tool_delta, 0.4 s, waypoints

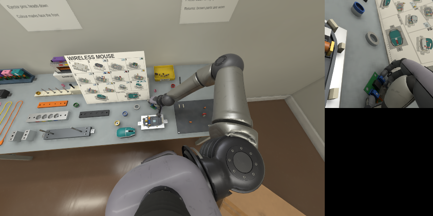R -55 687 351, 0 100 0, -80 -1 59, 29, tips 13 11 91, 13 68 91, 6 37 62, -8 34 55. Base. Head -20 64. Camera 682, 0 90 44, 100 0 0

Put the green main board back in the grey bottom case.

R500500501501500501493t500505500i500496500m500500500r500500500 B500500500 E502498
